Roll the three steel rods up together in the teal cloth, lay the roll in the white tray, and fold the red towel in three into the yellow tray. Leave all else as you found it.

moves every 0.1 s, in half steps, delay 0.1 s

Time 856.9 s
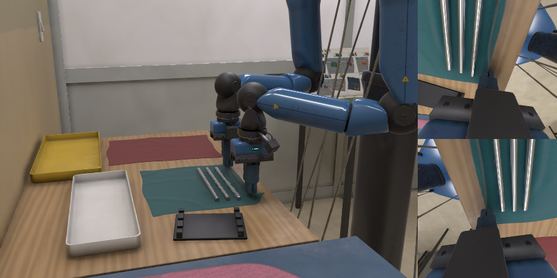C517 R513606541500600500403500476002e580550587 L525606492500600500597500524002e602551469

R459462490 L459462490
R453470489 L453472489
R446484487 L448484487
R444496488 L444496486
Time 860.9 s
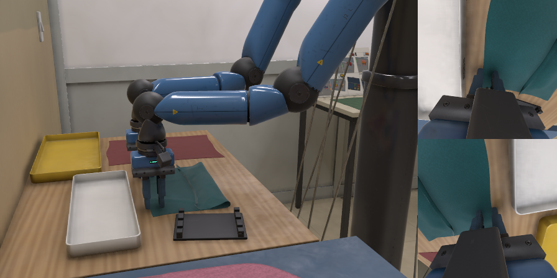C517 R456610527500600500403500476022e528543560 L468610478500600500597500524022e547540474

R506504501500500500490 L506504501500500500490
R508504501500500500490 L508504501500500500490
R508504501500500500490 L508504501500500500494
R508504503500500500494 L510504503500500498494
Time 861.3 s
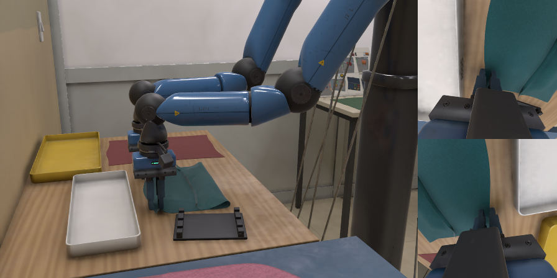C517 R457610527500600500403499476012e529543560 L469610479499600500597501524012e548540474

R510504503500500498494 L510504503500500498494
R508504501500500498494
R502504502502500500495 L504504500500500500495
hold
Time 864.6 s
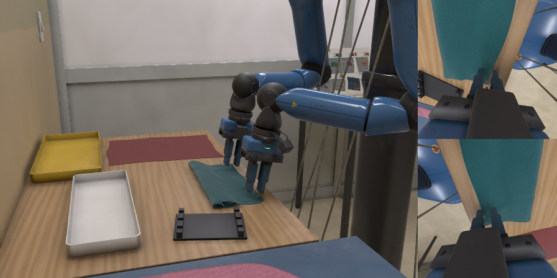C517 R516607542483598496405483476020e587546596 L528607493483598496596517524020e611549463

R508490501500500496506 L508490501502500496506
R510478501501500492516 L510478503503500492516
R491470493503500488500 L488470503503500488500
R468470479503500488535 L460470504503500488534
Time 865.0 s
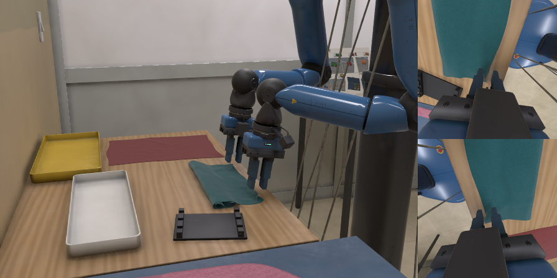C517 R518603542487599497404487476027e587547595 L530603494487599497596513524029e611549464

R444482466503500488500 L434482505503500488500
R429494457505500487523 L420494506503500488522
R427498457503500490500 L416498507503500490500
R438498462501500492504 L426498506501500492504
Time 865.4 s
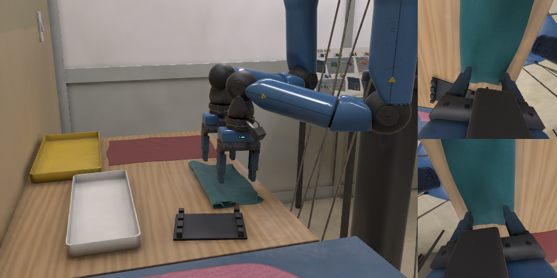C517 R505600534496600499403496476072e574551583 L515600495496600499597504524072e595552471

R461498476501500494500 L454496503501500494500
R483496488 L480496502
hold
hold
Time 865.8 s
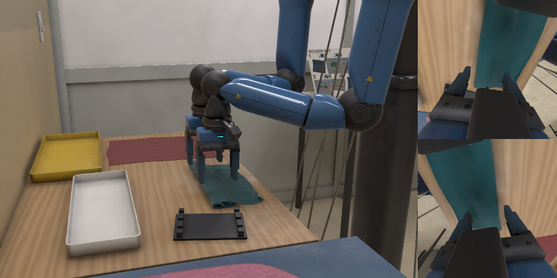C517 R497600530500600500403500475073e562552575 L506600495500600500597499524074e582551475

hold
hold
R498526500 L500526500
R500546500 L500546500
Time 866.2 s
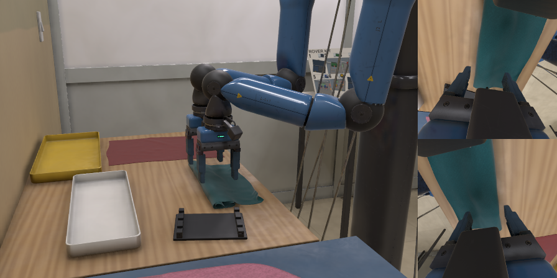C517 R497600529500600500403500475073e563552575 L506600495500600500597500524074e582551475

R502538500 L500540500
R500522500 L500522500
R500516500 L500516500
R500516500500500500495 L502514500500500500495
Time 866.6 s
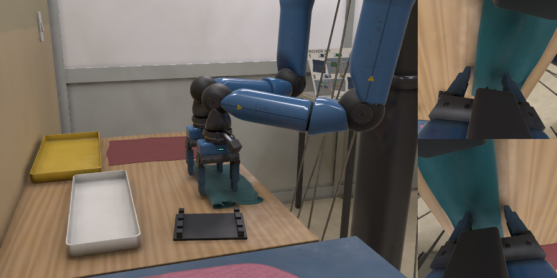C517 R497608529500600500403500475073e563552575 L506608495500600500597500524074e583551474

R498510500 L498510500
R496504498 L496504500
R496502498 L496502498
R496502498500500500495 L496502498500500500495
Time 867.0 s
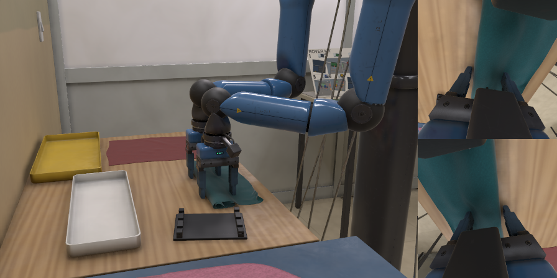C517 R497610529500600500403500475069e563552575 L505610495500600500597500524069e583551474

R496502498 L494502499
R494502499500500500495 L494502499500500500495
hold
R500500500500500500495 L500500500500500502495
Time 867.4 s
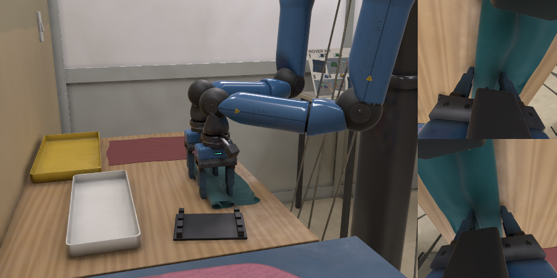C517 R496610529500600500403500475059e562552574 L505610495501600500597499524059e582551475

R502500502 L502500500
R504500502500500500495 L502500500498500500495
R502498500 L502498500
R498498500500500502495 L500498500500500500495
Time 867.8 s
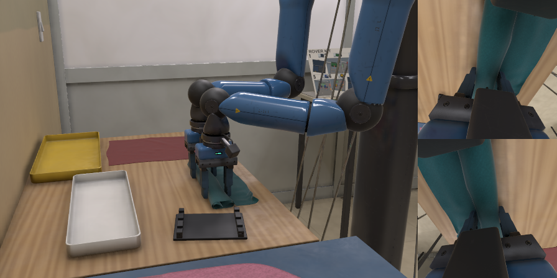C517 R496610529501600500403501476049e562552575 L505610495500600500597500524049e582551475

R496496500 L498496500
R498496498500500500495 L496496500500500500495
R498494498 L498494500
R500496500500500500495 L500494500500500500495
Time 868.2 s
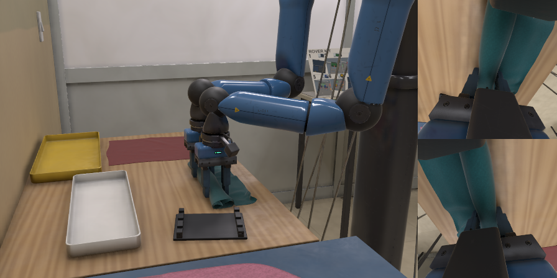C517 R496610529500600500403500476039e562552574 L504610495500600500597500524039e582551475

R500496500
R500496500 L498496500
R500496500 L498494500
R500494500500500500495 L500494500500500500495
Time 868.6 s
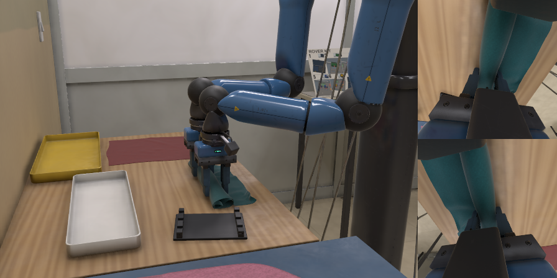C517 R496609529500600500403500476037e562552574 L504609495500600500597500524037e581551475

hold
R502500500 L500500500
R500500500500500500495 L500500500500500500495
hold
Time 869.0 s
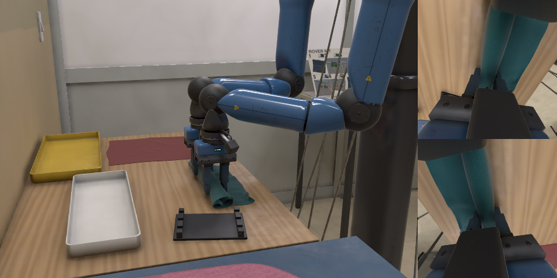C517 R496608529500600500403500476028e562552574 L504608495500600500597500524028e581551475

R500500500500500500495 L502500500500500500495
R502498500
R502500502500500500495 L502500500500500500495
hold
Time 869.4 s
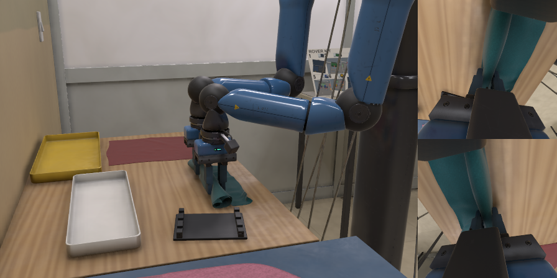C517 R496607529499600500403499476020e562552574 L504607495500600500597500524019e581551475

R500504500500500498495 L500504500500500500495
hold
R498494500500500500495 L498494498500500500495
R494476499 L494476497
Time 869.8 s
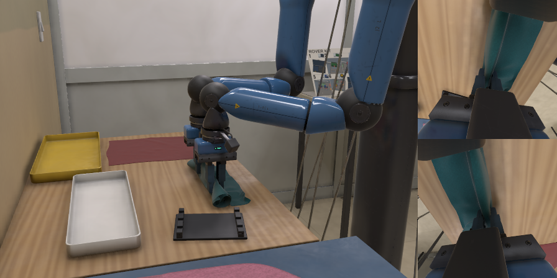C517 R496607529500600500403500476015e561552574 L504607495500600500597500524014e581551475

R479454496500500502496 L479454494500500502496
R465434492499500506500 L465434492499500506505
R455428489499500508496 L455428489497500508500
R450428487499500508505 L450428487497500508500
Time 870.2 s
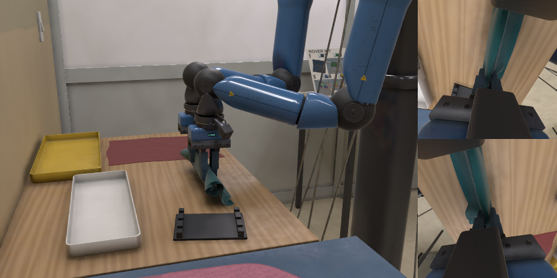C517 R490596528497600499403497476014e559551572 L499596494497600499597503524014e578551475

R446434479499500508500 L445432477499500508500
R440444468499498508500 L440442468499500506500
R433460453499498506500 L435460452498498504500
R425474439 L427476439498498504500
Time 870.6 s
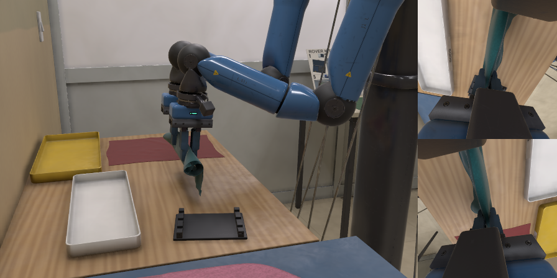C517 R478583522491600498403491476014e548550566 L486583488492600498597508524014e568548476

R422484430498498504500 L422484430499500506500
R420488426 L420486426499500506500
R420488426498500504500 L420486426498498504500
R420486428499498506500 L420486428496498504500
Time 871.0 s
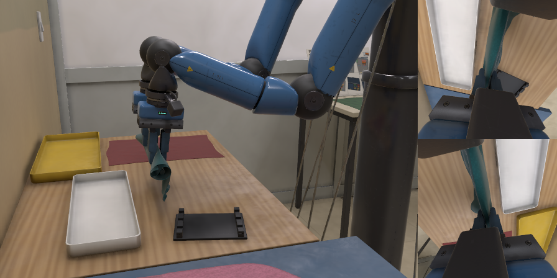C517 R463581508490599497404489475014e532543554 L471581474489599498596511525014e555544473

R417492436499498508500 L419492436497498508500
R414498445497498510500 L416496444497498510500
R411506457495498513500 L413504457497500512500
R408514467495500515500 L408512467495500515500
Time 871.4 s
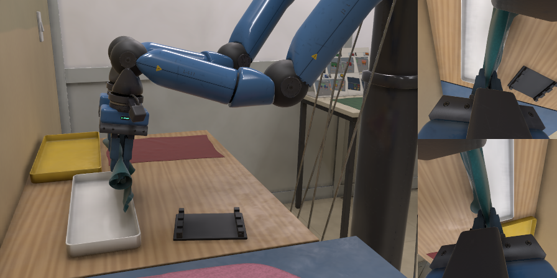C517 R442580492484599496405483474014e517531542 L450580458484599496595516525014e540536468

R413518477495500515500 L413514477496500517500
R422514480495500515500 L422512480495500515500
R438510484497500512500 L440508484497500512500
R465504492499498508500 L467502491499500508500
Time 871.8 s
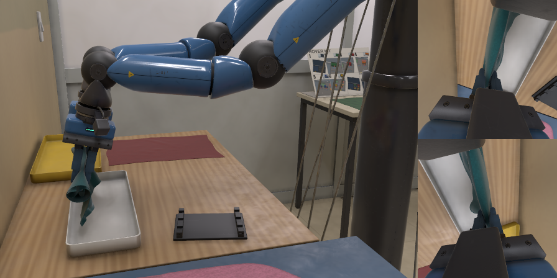C517 R423584487475596493407474476014e505517536 L432584453474596493593527524014e528525465

R488500497 L488498497
L498496500498500502500
R502496502500500502500
hold
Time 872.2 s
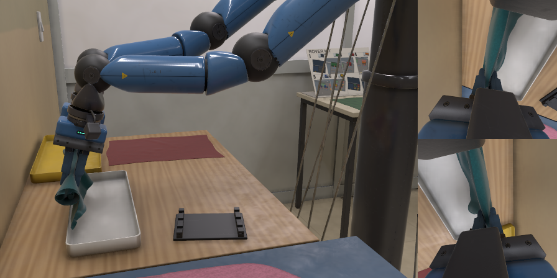C517 R420584486472596493407471475014e501511534 L429585452472596493593529524014e525522465

hold
hold
hold
hold
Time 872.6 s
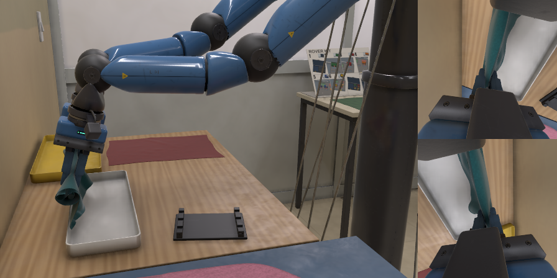C517 R420584486472596493407471475014e502511534 L429585452472596493593529524014e525522465

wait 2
R510520503498500504500 L510518503498500504500
R521540506497500506500 L523538506499500506500
R537544510499498506500 L537544510499500506500
R545534511 L545534511
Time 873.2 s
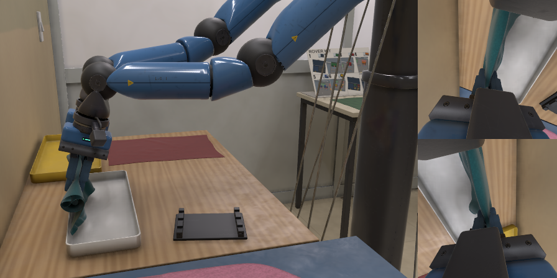C517 R422589487470595492408469476014e505516536 L431589453470595492592531524014e528526466

R554534515 L554534513
R554534515500500500500 L554532515
R554536515 L554534515
R550532513 L550532513
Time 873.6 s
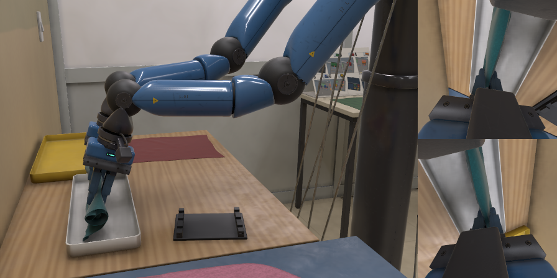C517 R433598489469595491409467476014e515529541 L442598456468594492591533524014e540535467

R533524509 L533524509
R515514505 L514514503
R504510502 L504508502
R504510502 L504510502
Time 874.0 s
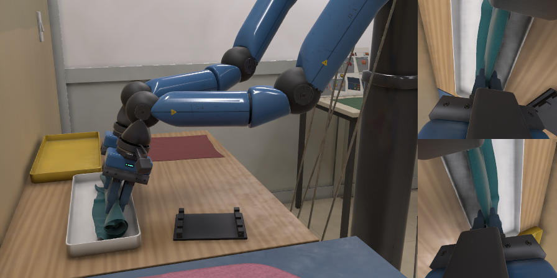C517 R440603491469595491409467476014e521534544 L449603457468594492591533524014e547540469

R504504502
hold
hold
hold
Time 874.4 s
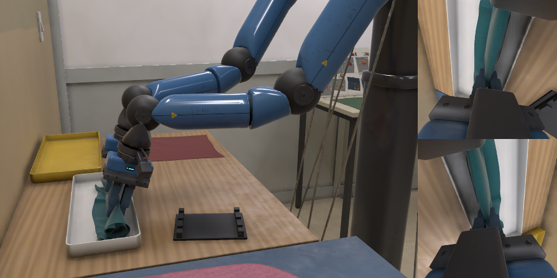C517 R440605492469595491409467476014e522534544 L449605458468594492591533524014e547540469

R500498500
R500500500500500500510 L500500500500500500510
R500500500500500500503 L500500500500500500503
R498500500500500500510 L498498500500500500510
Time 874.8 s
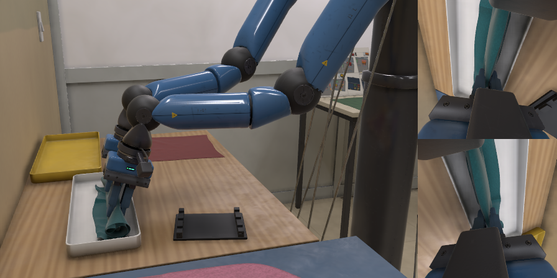C517 R440605491469595491409468476014e521534544 L449605458468595492591533524014e547540469

R494498499 L494496499
R490494497500500500518 L492494497500500500512
R490494497 L490494497
R490494497500500500506 L488494497500500500506
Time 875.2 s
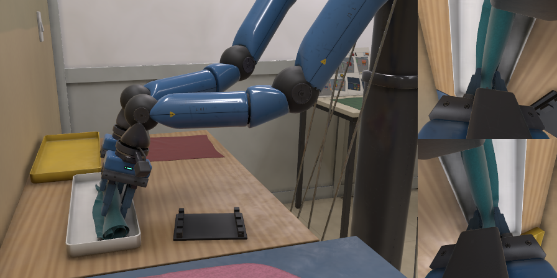C517 R439605491469595492408468476032e520533543 L448605457468594492591533524032e546539468

R483494496 L483494496
R477494494500500500506 L477494494500500500506
R473496493 L473496493
R473496493500500500506 L473498493500500500506
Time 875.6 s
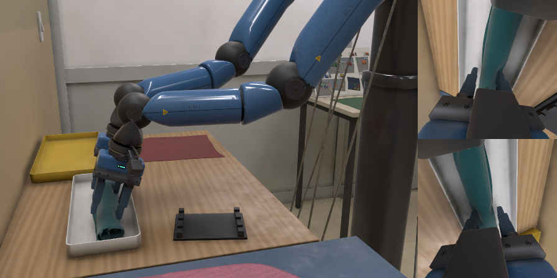C517 R435604490469595492408468476044e516530541 L444603456468595492591533524044e541536468

R471496493 L473496493
R475496493 L475496493
R485496495 L485498495
hold
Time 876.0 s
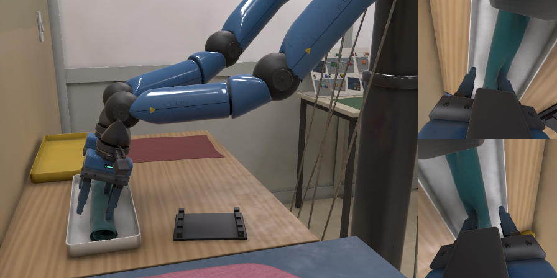C517 R429603488469595492408468476050e510522537 L438603455469595492591533524050e535531467

hold
hold
hold
hold
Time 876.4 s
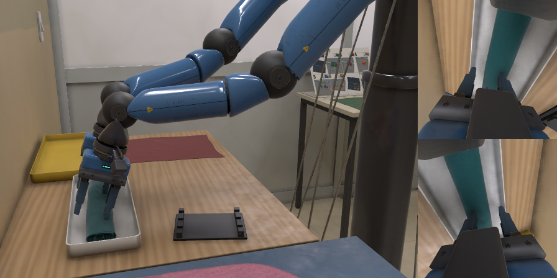C517 R429603488469595492408468476050e509521537 L438603454468595492591533524050e534531467

hold
R511474505500500500503 L513474505500500500503
R527452511 L529450509500500498500
R549454529501500494500 L550454521501500494500
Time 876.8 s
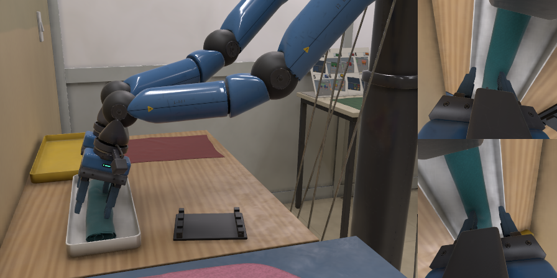C517 R429601489469595492408468476050e511524538 L438601455469595492591533524050e536532467

R565468550503502488497 L566468531503502488497
R577482566504502481500 L579482540504504481500
R584494576506502477490 L585492546506504477490
R586496578507504475500 L587498547505502475500
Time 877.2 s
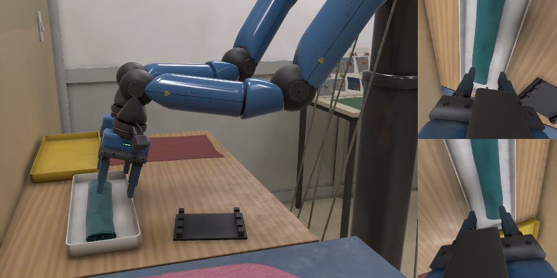C517 R443593498476597493406475476053e522536548 L452593461476597494594525523053e546539469

R589496579507504475494 L590496549505502475494
R589496579505504475500 L591496549505504475500
R584496574506504477500 L585496546506504477500
R553496547505502485500 L553496529505502485500
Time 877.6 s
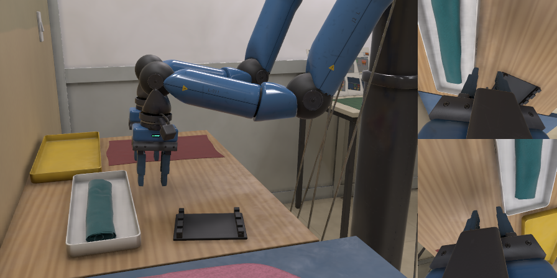C517 R461592516493600498403493478040e533544558 L471592472493600498597507522040e554544472

R518500516 L519500510
L502502500
L500502498500500498500
R500500500
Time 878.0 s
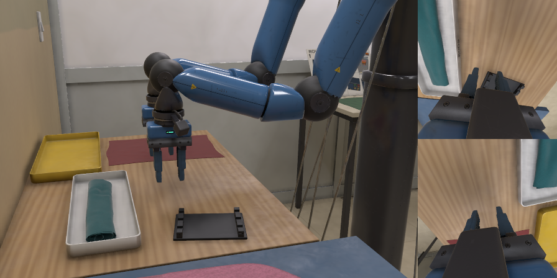C517 R468592522500600500402499479040e537546561 L478592475499600500598501521040e557545473

hold
R504498502 L502498502
R504498502 L502498502
hold
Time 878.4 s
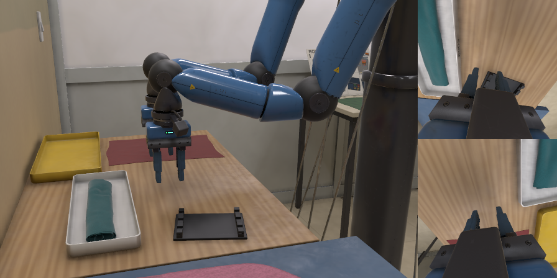C517 R468592522500600500402500479040e537546561 L478592475500600500598500521040e557545473

hold
hold
B500496500
B500488500
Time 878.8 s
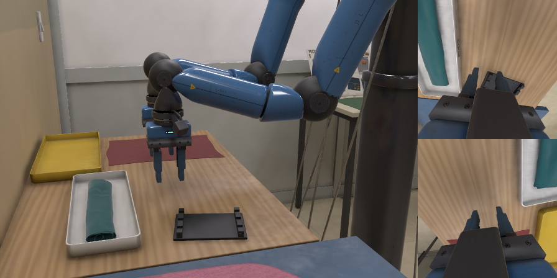C517 R468592522500600500402500479040e537546561 L478592475500600500598500521040e557545473

B501479500
B501471500
B501463500
B501456500
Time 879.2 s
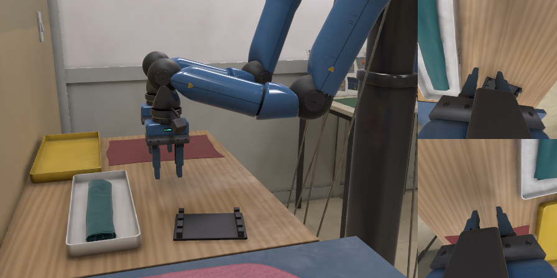C517 R466591529500600500402500479040e535546569 L476592483500600500598500521040e555545481

B502451500
B502446500
B502443499
B501440499
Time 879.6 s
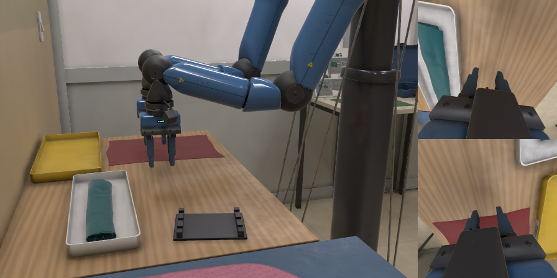C517 R460592550500600500402500479040e528546589 L470592503500600500598500521040e549545501

B501438500
B502438500
B502439500
B502442500
